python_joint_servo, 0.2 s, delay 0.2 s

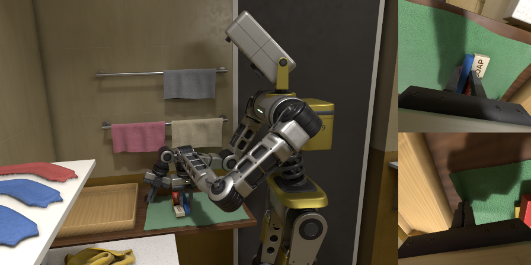R joints 28 -3 -16 79 2 -85 -82, 554 -109 25, 37 6 -93, -92 -13 -38, 2. L joints 47 11 -67 93 49 -95 -12, 398 -17 50, 2 -10 -99, 98 18 0, 25. Torso joints 485. Base. Camera 361 1012 571, -2 -97 -23, -100 3 -3
right.servo_j([0.490, -0.051, -0.279, 1.374, 0.036, -1.478, -1.423])
right.gripper.move(0.002)
left.servo_j([0.821, 0.197, -1.161, 1.615, 0.849, -1.665, -0.203])
left.gripper.move(0.025)
torso.move(0.485)
base.move(0.000, 0.000, 0.000)

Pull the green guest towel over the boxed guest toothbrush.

right.servo_j([0.492, -0.051, -0.279, 1.372, 0.036, -1.479, -1.423])
right.gripper.move(0.000)
left.servo_j([0.872, 0.187, -1.139, 1.592, 0.888, -1.716, -0.230])
